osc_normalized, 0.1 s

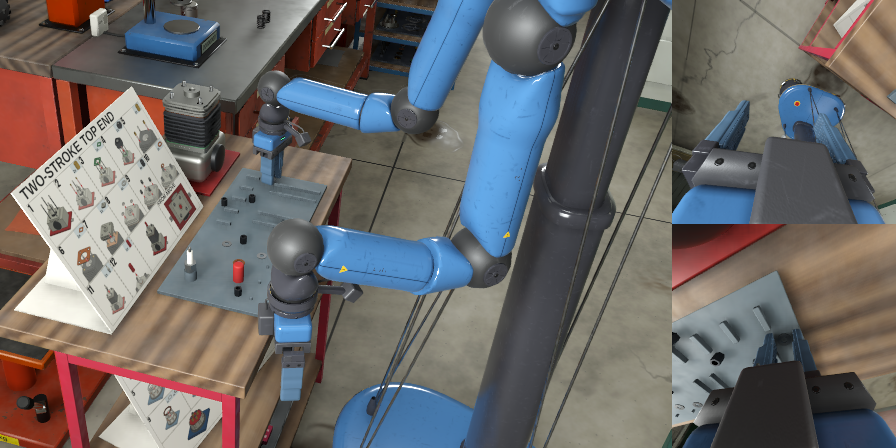R 448 -365 820, 0 0 -100, -41 -91 0, 26. L 347 347 940, 0 0 -100, 17 -99 0, 94. Base. Camera 309 1145 1775, -1 -81 -58, -100 -4 8

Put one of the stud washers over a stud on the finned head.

[0.000, 0.000, 0.000, 0.000, 0.000, 0.000, 1.00, 0.000, 0.000, 0.000, 0.000, 0.000, 0.000, -1.00, 0.000, 0.000, 0.000]
